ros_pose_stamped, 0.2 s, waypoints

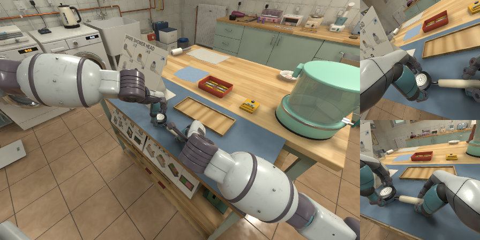R 611 193 21, 19 61 -77, 95 -30 0, 7, tips 22 37 153, 24 74 154, 9 55 79. L 651 327 47, -1 -1 -100, -98 -17 1, 73, tips 21 -11 153, 33 -104 155, 9 -105 155. Base. Head 24 44. Camera 232 33 514, 65 29 -70, 40 -91 0
right_pose: {position: {x: 0.6106, y: 0.1934, z: 0.0213}, orientation: {x: -0.758, y: -0.555, z: -0.276, w: 0.202}}
right_gripper: {position: 0.0071}
right_thumb: {thumb_x: 0.0220, thumb_y: 0.0371, thumb_z: 0.1529}
right_index: {index_x: 0.0239, index_y: 0.0738, index_z: 0.1545}
right_middle: {middle_x: 0.0087, middle_y: 0.0553, middle_z: 0.0793}
left_pose: {position: {x: 0.6511, y: 0.3272, z: 0.0475}, orientation: {x: 0.766, y: -0.643, z: 0.002, w: 0.007}}
left_gripper: {position: 0.0728}
left_thumb: {thumb_x: 0.0213, thumb_y: -0.0114, thumb_z: 0.1535}
left_index: {index_x: 0.0335, index_y: -0.1044, index_z: 0.1548}
left_middle: {middle_x: 0.0088, middle_y: -0.1047, middle_z: 0.1546}
base: {forward: 0.0000, left: 0.0000, turn_left: 0.000}
head: {pan: 0.417, tilt: 0.775}

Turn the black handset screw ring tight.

right_pose: {position: {x: 0.6109, y: 0.1932, z: 0.0212}, orientation: {x: -0.758, y: -0.556, z: -0.275, w: 0.202}}
right_gripper: {position: 0.0000}
right_thumb: {thumb_x: 0.0226, thumb_y: 0.0511, thumb_z: 0.1491}
right_index: {index_x: 0.0259, index_y: 0.0617, index_z: 0.1507}
right_middle: {middle_x: 0.0087, middle_y: 0.0553, middle_z: 0.0791}
left_pose: {position: {x: 0.6511, y: 0.3261, z: 0.0482}, orientation: {x: 0.889, y: -0.459, z: 0.000, w: 0.000}}
left_gripper: {position: 0.0730}
left_thumb: {thumb_x: 0.0214, thumb_y: -0.0110, thumb_z: 0.1535}
left_index: {index_x: 0.0333, index_y: -0.1048, index_z: 0.1548}
left_middle: {middle_x: 0.0088, middle_y: -0.1046, middle_z: 0.1546}
base: {forward: 0.0000, left: -0.0001, turn_left: 0.000}
head: {pan: 0.416, tilt: 0.775}
